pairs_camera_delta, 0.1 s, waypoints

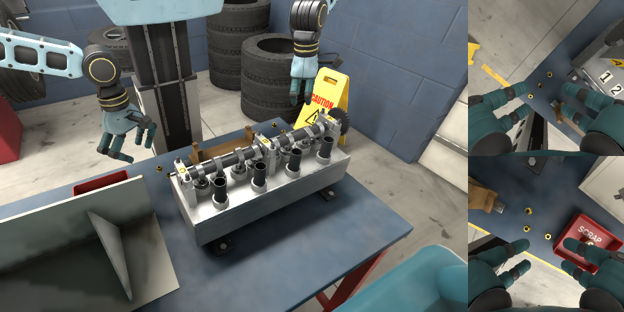R -244 -5 640, 7 77 63, -49 57 -65, 42, tips 19 -28 113, 19 30 115, -19 30 115, -19 -30 115. L 194 -157 736, 10 76 64, -30 64 -71, 41, tips 19 28 112, 19 -30 115, -19 -30 115, -19 30 115. Base. Camera 509, 0 -75 -66

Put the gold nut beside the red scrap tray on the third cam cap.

R: position x=+3 y=+3 z=+5 rotation rx=-0.6 ry=-6.9 rz=-8.4 grip=-9 thumb thumb_x=+0 thumb_y=+6 thumb_z=-4 index index_x=+0 index_y=-5 index_z=-5 middle middle_x=+0 middle_y=-5 middle_z=-5 ring ring_x=+0 ring_y=+6 ring_z=-5 | L: position x=+1 y=-2 z=+2 rotation rx=-0.4 ry=-9.0 rz=-10.0 grip=-9 thumb thumb_x=+0 thumb_y=-6 thumb_z=-4 index index_x=+0 index_y=+5 index_z=-5 middle middle_x=+0 middle_y=+5 middle_z=-5 ring ring_x=+0 ring_y=-5 ring_z=-5 | base forward=+0 left=+0 turn_left=+0.0
